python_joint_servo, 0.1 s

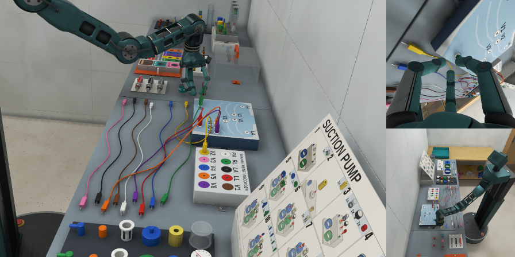R joints -15 51 61 10 -107 105, 618 94 83, 8 -49 -87, 3 -87 49, 22, tips 0 -19 152, 17 10 153, -17 10 152. Torso joints 628. Base. Camera 242 -1289 705, 23 85 -48, 97 -22 9
arm.servo_j([-0.270, 0.882, 1.072, 0.178, -1.860, 1.831])
arm.gripper.move(0.022)
arm.move_thumb(0.000, -0.019, 0.152)
arm.move_index(0.017, 0.010, 0.153)
arm.move_middle(-0.017, 0.010, 0.152)
torso.move(0.628)
base.move(0.000, 0.000, 0.000)

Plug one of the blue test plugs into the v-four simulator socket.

arm.servo_j([-0.219, 0.830, 1.204, 0.352, -1.883, 1.894])
arm.move_thumb(0.000, -0.019, 0.153)
arm.move_index(0.017, 0.010, 0.152)
